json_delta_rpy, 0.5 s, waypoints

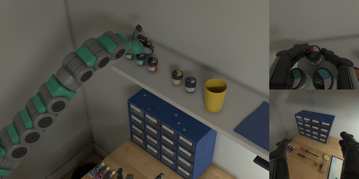R 526 -231 1168, 83 43 -36, 48 -87 6, 126, tips 0 -75 146, 12 74 147, -12 74 147. L 899 95 1372, 86 15 -49, 4 -97 -23, 31, tips 0 24 146, 12 -20 146, -12 -28 147. Camera 69 -754 2204, 49 56 -67, 72 -69 -5

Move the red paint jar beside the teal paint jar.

{"right": {"position": {"x": 0.1, "y": -0.8, "z": 0.2}, "rotation": {"roll": 0.0, "pitch": 0.0, "yaw": -0.1}}, "left": {"position": {"x": 1.4, "y": 4.0, "z": -12.0}, "rotation": {"roll": -0.1, "pitch": 1.8, "yaw": 1.6}, "grip": 0.13, "thumb": {"thumb_x": 0.0, "thumb_y": -6.2, "thumb_z": -1.5}, "index": {"index_x": 0.0, "index_y": 0.0, "index_z": -0.6}, "middle": {"middle_x": 0.0, "middle_y": 9.4, "middle_z": -2.0}}}
